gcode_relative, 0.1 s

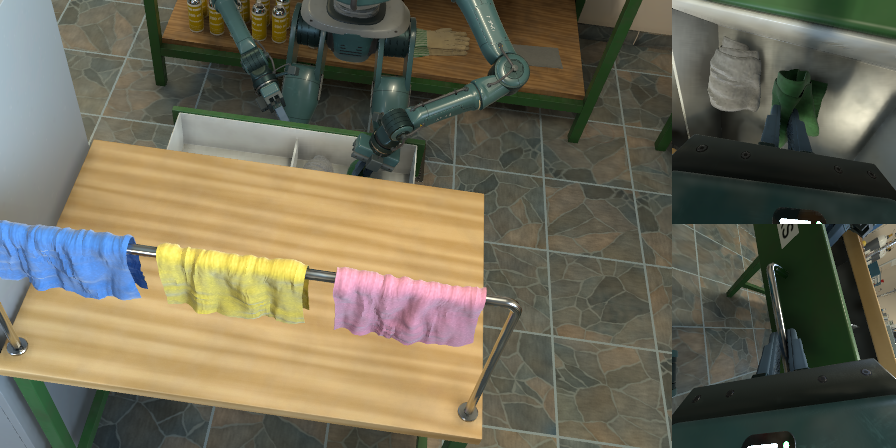R 283 -131 696, 68 57 -46, 56 0 83, 12. L 428 70 715, -1 -34 -94, 0 94 -34, 11. Base. Camera 1755 58 2210, -61 -2 -79, -11 99 7

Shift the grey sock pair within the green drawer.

T1 G91 G1 X0.0 Y0.0 Z0.0 A0.0 B0.0 C0.0 S0.2
T2 G91 G1 X-0.2 Y-2.5 Z-0.3 A-0.3 B0.1 C0.0 S6.4
